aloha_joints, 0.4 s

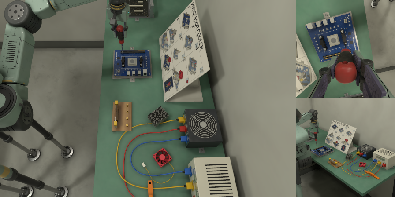R joints -91 112 83 78 -109 -101 -66, 600 424 1001, 1 1 -100, -97 26 0, 31. Torso joints 610. Camera 668 -338 1745, 5 48 -87, 100 -4 3
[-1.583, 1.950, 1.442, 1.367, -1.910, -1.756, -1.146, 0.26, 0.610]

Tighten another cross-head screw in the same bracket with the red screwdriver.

[-1.579, 1.948, 1.452, 1.369, -1.906, -1.758, -1.899, 0.19, 0.611]
